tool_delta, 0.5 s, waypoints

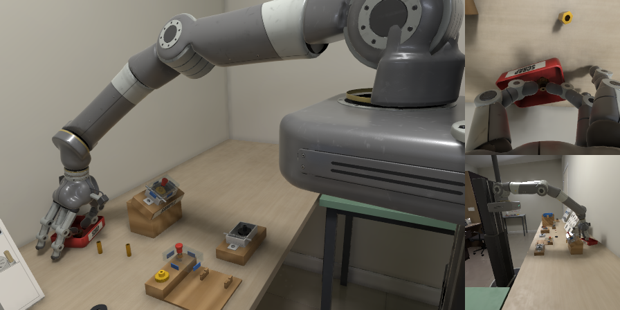R -455 477 825, -19 98 10, -46 1 -89, 13, tips 0 -20 158, 30 96 175, 0 16 161, -30 96 175. Base. Camera 512, -1 31 95, 100 3 0

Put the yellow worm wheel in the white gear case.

R500500500500500501508t500497500i500527483m500504500r500527483 B500500500
